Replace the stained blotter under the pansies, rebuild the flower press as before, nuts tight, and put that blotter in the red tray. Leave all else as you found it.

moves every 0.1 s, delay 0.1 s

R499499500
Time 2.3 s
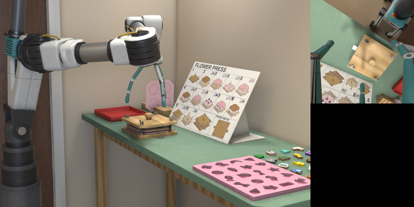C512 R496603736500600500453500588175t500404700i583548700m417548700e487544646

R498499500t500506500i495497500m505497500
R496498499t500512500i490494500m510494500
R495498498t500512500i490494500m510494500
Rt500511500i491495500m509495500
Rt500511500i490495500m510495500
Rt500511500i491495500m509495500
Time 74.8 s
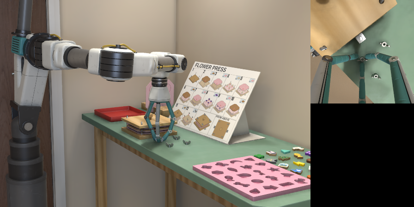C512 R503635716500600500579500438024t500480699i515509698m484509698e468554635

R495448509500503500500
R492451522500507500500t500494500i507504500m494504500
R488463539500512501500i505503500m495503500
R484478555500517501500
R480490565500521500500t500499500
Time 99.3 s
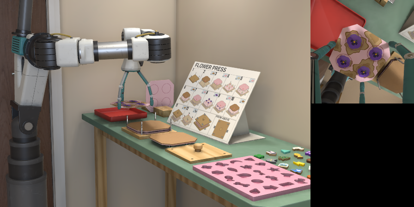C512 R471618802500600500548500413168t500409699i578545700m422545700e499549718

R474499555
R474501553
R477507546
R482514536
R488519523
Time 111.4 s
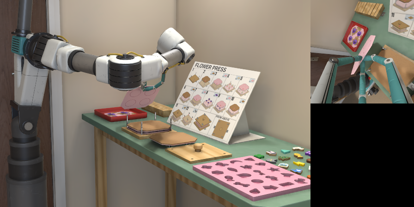C512 R490596762466569564532573439000t500494699i505504699m496504699e471562639

R524512445518500509500
R520515453516500508500
R515518464512500506500
R508520478508500504500
R503519490
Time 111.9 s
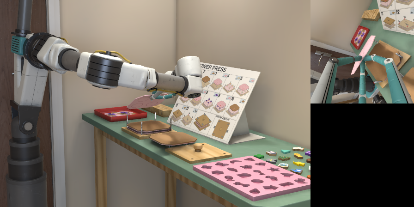C512 R499600741458546579521589459000t500494699i505504699m496504699e459559628

R500514497
hold
hold
hold
hold
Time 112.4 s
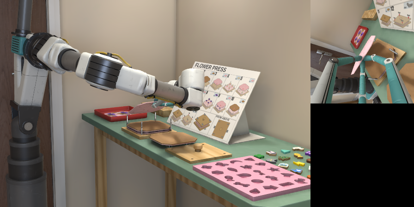C512 R500606738458542580520591463000t500494699i505504699m496504699e458559628

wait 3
R499498501
hold
R499498501
hold
hold
R498507501
R498516501
R498523501
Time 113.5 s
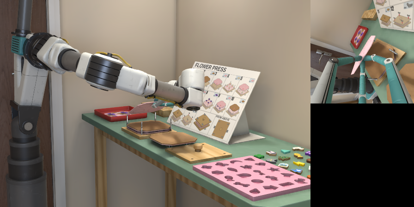C512 R500608738458542580520591462000t500494699i505504699m496504699e459560628

R499525500
R498523500
R498521500
R499518500
R499517500
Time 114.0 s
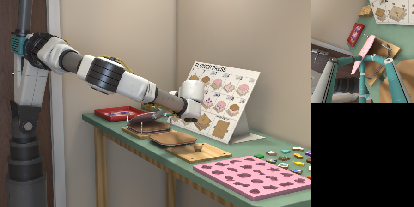C512 R500617738458542580520591463000t500494699i505504699m496504699e460562629

R500516500
R499515499
R500514499
R500514498
R500512498
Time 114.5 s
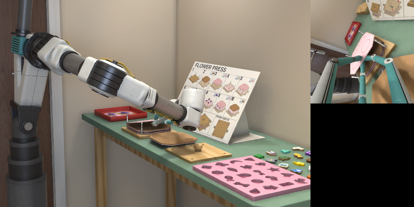C512 R501624738458542580520591463000t500494699i505504699m496504699e461565630

R499510499500499500500i484489492m515490492
R499506500t500509497i489492495m510492495
Rt500500499i499498498m501498498
Rt500494500i505501500m494501500
R498499500t500494500i506502500m493502500
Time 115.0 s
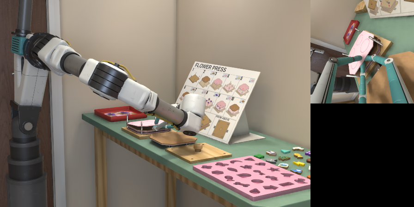C512 R501628737457542580520591463001t500492699i505505699m495505699e461567631

Rt500495501i506502501m493502501
Rt500498501i503501501m498501501
Ri501500500
Rt500501500
Ri499500500
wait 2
R500498498
R502499496
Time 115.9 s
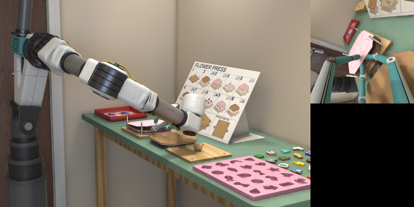C512 R501628737457542580520591463012t500487700i511506699m489506700e461567631

R503499493
R503499492
R504498491
R504498490
R505495489
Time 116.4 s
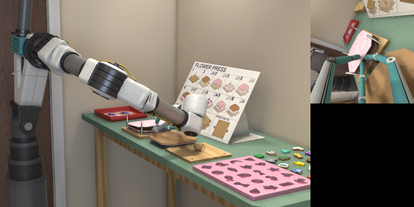C512 R503628734457542580520591463012t500487700i510506699m489506700e461567631

R505491488
R506483487
R506476488
R505472489
R504473492
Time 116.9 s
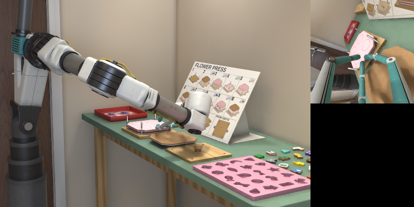C512 R505624729457542580520591463012t500487700i510506699m489506700e460565630

R501481495
hold
hold
hold
hold
R498489502t500495500i505502500m496503500
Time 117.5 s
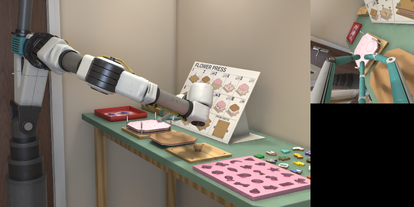C512 R506617727457542580520591463012t500487700i510506699m489506700e459562629

R496480505498501499500t500489500i510505500m491505500
R490478517494502499500t500485500i513507500m487507500
R481483531488503498500i510506500
R471490549482503498500
R465493561478505497500e512502509
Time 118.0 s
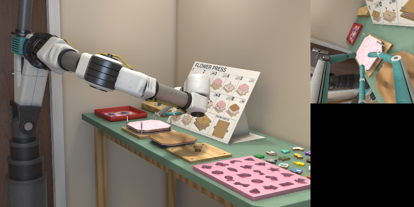C512 R503611733459549577520587455043t500472700i524514700m476514700e459560628

R460494568476506496500e522507518
R459494570475507495500e533509529
R459494570475508495500
R459495571475509494500
R459495571475510494500
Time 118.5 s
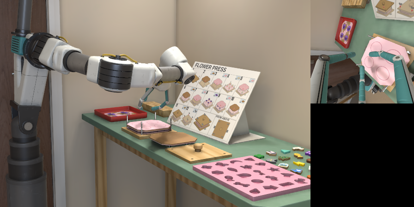C512 R488611760468575558519565426045t500471700i525515700m475514700e473564642

R459496571475510493500
R459496571476511493500e557491604
R459496572476511492500e549481616
R458496572477511491500
R458497572477511490500
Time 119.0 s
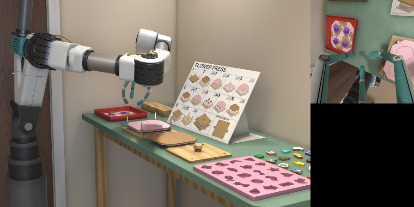C512 R474611786481592534512536408045t500471700i525515700m475514700e494563676

R458500570478511490500
R460506565480510490500
R468520551485508492500
R477533535490505494500
R488538517495503497500
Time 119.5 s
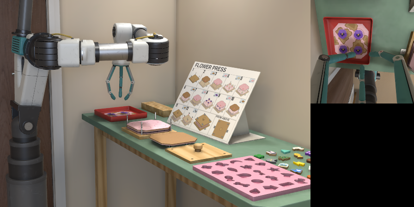C512 R458615814498600503500503400045t500471700i525515700m475514700e496553734

R495534506
R498521501
hold
R498502500
hold
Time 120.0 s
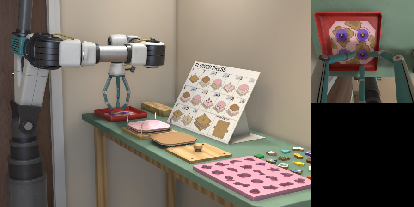C512 R457626816500600500498500400045t500471700i525515700m475514700e495557736

hold
hold
R499507501
R499515501
R499520500
R499519500
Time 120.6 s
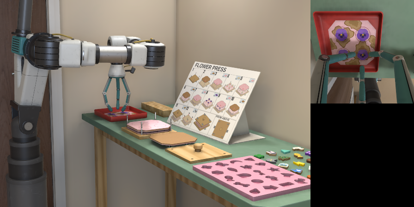C512 R456628816500600500498500400045t500471700i525515700m475514700e495558736

R499515500
R499512500
hold
R499503501
hold
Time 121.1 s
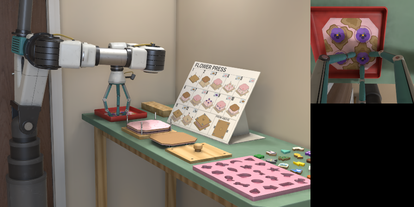C512 R457635816500600500498500400045t500471700i525515700m475514700e495562736

Rt500506500i496497500m505497500
R499500500i496497500
Rt500506500i496497500m505497500
Rt500506500i496498500m505497500
Rt500506500i496498500m505497500
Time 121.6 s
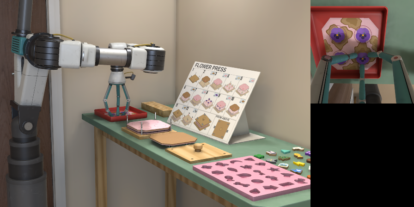C512 R457635816499600500498500400034t500478700i522512700m480511700e495562736

Rt500501499i498499499m502499499
Rm502499499
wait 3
R499489500
R500478499
R503469491
R507469480
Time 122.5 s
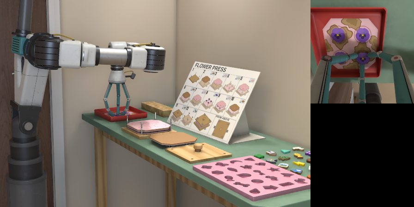C512 R457631816500600500498500400033t500478699i521512699m480511700e495559735

R515473463
R521478450e512487446
R525481441
R526482438
R526485438499501500500
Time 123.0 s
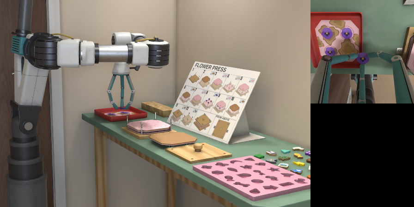C512 R463622801500600501498501400033t500478699i521512699m480511700e499555719

R526487438
R526490438
R526493437
R526496436
R526498436e479499425
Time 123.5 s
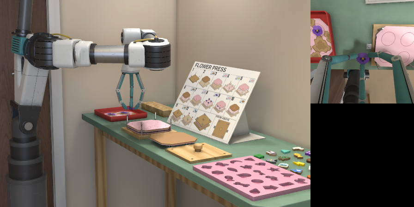C512 R475617774500600501497501400033t500478699i521512699m481511699e498553689

R527499437e474499427
R526500439e470498430
R522503447499501500500e471501441
R517508458
R510519475
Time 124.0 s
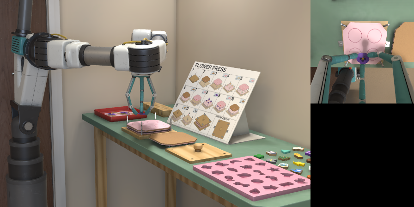C512 R486617748500600501497501400033t500478699i521512699m481511699e487553659

R505527488
R500528497500500499500
R499521500m501500500
R498511501i499500500
Rt500499500i501500500m499500500
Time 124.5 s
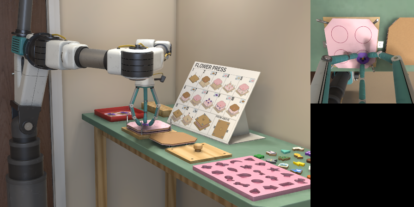C512 R489627741500600500497500400033t500478699i521512699m480511700e483556653

Rt500498500i501501500m499500500
Rt500497500i502501500m498501500
Rt500496500i503502500m497502500
Rt500496500m496502500
Rt500497500i501501500m497502500
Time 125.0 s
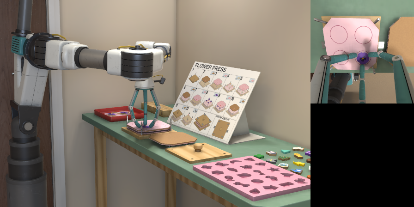C512 R489628741500600500496500400038t500475699i523513699m478512700e483556653

R499499500
hold
hold
hold
R499487501t500499500i501500500
R498476501
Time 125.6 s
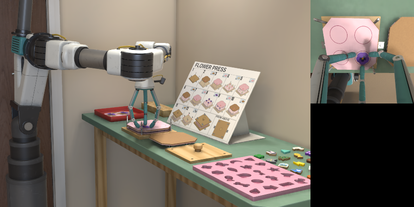C512 R489628741500600500496500400044t500472699i525514699m475514700e483556652

R498466505500499500500
R496467511500496500500
R493476526500490500500
R489487543499484500500
R486495559499479500500e529497558
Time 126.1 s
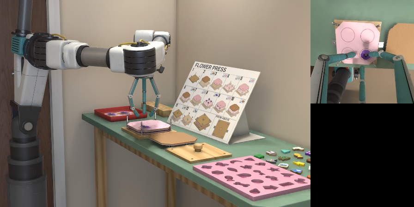C512 R488617746500600501503501400045t500471699i525514699m475514700e485554656

R484498570500476500500e529497569
R482498574500474500500
R481498575501473500500
R482499575501473500500
R482499574501473500500
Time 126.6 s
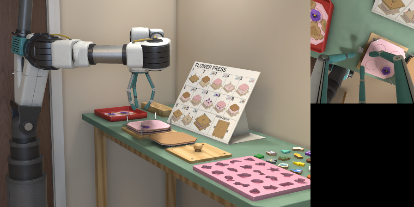C512 R482616775500600499538500408045t500471699i525514699m475514700e497552686

R482499574501473499500
R481499574501472499500
R482499574501473499500
R482501573501473500500
R484509565501476500500
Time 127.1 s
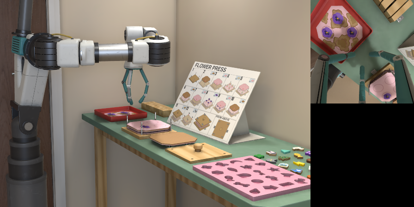C512 R475616806500600500571500430045t500471699i525514699m475514700e499553719

R486518554501480500500
R491525535501487499500
R495526519501493499500
R498519507
hold
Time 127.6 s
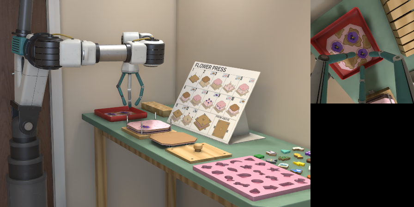C512 R471625824500600500586500448045t500471699i525514699m475514700e494556739

R499502500
hold
hold
hold
hold
R499507500
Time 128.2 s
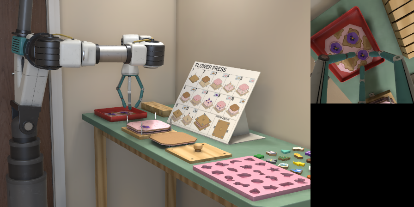C512 R471626825500600500586500448045t500471699i525514699m475514700e494557739

R500514500e500505499
R500520500
R500519500
R499516500
R499512500
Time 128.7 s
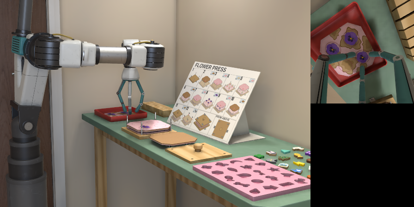C512 R471633824500600500586500448045t500471699i525514699m475514700e494560738

R499507500
hold
hold
Rt500504500i496498500m504498500
hold
Rt500504500i496498500m504498500
